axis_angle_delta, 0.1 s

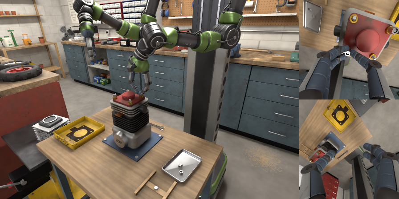R 535 -335 384, 0 0 -100, -59 -81 0, 70, tips 0 -45 145, 12 43 147, -12 43 146. L 512 -64 257, 5 2 -100, 17 -98 -1, 2, tips 0 9 145, 12 -8 146, -12 -11 146. Base. Camera 1027 395 549, -70 -56 -44, -61 79 -4

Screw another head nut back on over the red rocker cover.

right position: 0.0 0.0 0.0; gripper: 7.0; thumb: 0.0 0.0 0.0; index: 0.0 0.0 0.0; middle: 0.0 0.0 0.0
left position: -0.2 0.0 0.1; rotation: -0.03 -0.07 -1.00 34.9; gripper: 0.0; thumb: 0.0 -1.1 -0.6; index: 0.0 0.7 -0.3; middle: 0.0 0.9 -0.4
base: 0.0 0.0 0.0
